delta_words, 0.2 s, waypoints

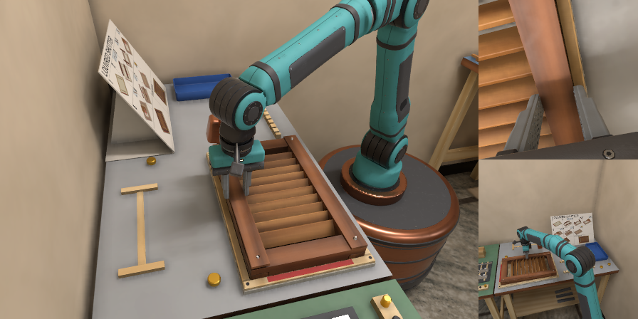R 1 542 571, 0 100 0, -97 0 -24, 35. Camera 607, 1 62 78, 100 -2 0

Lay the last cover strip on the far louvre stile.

R down 4 close 10
